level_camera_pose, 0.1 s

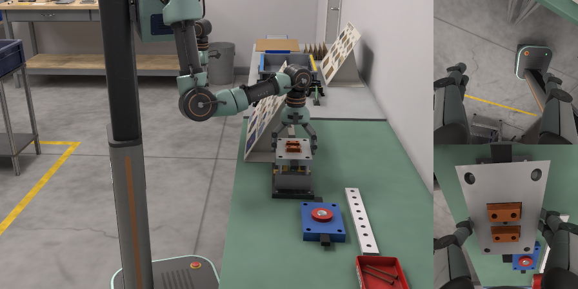R 233 660 1455, 0 100 0, 100 0 -9, 103, tips 0 -61 146, 12 59 147, -12 59 147. L -71 629 2079, 0 100 0, 24 0 -97, 126, tips 0 75 145, 12 -74 147, -12 -74 147. Base. Camera 783, -1 40 91, 100 2 0
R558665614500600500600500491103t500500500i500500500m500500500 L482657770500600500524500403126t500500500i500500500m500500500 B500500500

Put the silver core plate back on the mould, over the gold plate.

R558667614500600500600500491089t500541497i500467499m500467499
